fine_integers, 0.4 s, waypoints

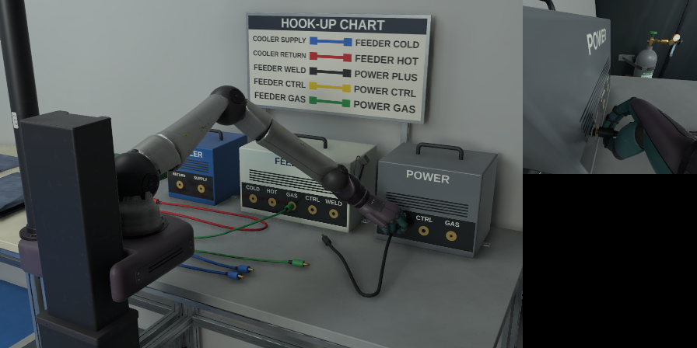R 687 -373 881, 58 -10 -81, -16 -99 1, 11, tips 11 35 123, 23 59 124, 9 62 126, -10 42 56, -22 42 51. Base. Camera -829 -844 1547, 82 48 -31, 51 -86 -2
68742,-37295,88051,29261,-2353,9456,1084,1108,3505,12314,2349,5936,12432,881,6243,12553,-1018,4232,5621,-2185,4152,5080,0,0,0

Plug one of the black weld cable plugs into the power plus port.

69879,-36862,88051,29220,-2404,9547,0,2257,6686,10726,2075,4578,11884,540,4124,11442,-1069,4273,5575,-2134,4111,5158,45,3,9
